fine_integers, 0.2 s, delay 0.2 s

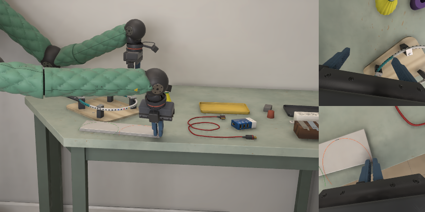R 1016 -116 825, 2 34 -94, 100 -6 0, 7. L 842 278 903, 0 0 -100, 0 -100 0, 110. Camera 1249 -1552 1388, -15 94 -31, 99 17 3
101623,-11594,82509,-21010,-19703,-3720,702,84226,27820,90308,-31407,11,27,11000

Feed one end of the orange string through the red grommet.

101654,-11599,82715,-21011,-19704,-3699,402,84231,27812,90296,-31401,5,4,11000
